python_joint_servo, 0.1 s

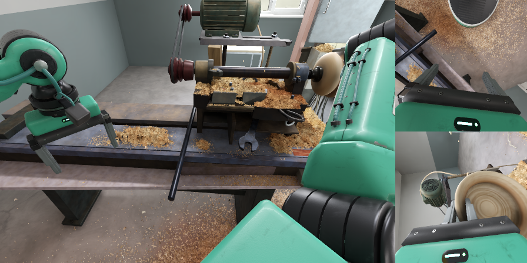R joints 142 62 91 40 109 88 -12, 343 -1002 336, 94 -10 -33, -33 -1 -94, 22. L joints 104 12 -82 96 -75 99 -93, 498 -53 265, 0 0 -100, 0 100 0, 110. Torso joints 597. Camera 120 -60 559, 59 -50 -63, -65 -76 0
right.servo_j([2.482, 1.076, 1.581, 0.695, 1.897, 1.533, -0.205])
right.gripper.move(0.022)
left.servo_j([1.811, 0.208, -1.437, 1.683, -1.315, 1.722, -1.630])
left.gripper.move(0.110)
torso.move(0.597)

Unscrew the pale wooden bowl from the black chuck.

right.servo_j([2.484, 1.072, 1.584, 0.707, 1.900, 1.533, -0.216])
right.gripper.move(0.000)
left.servo_j([1.810, 0.208, -1.437, 1.682, -1.315, 1.722, -1.631])
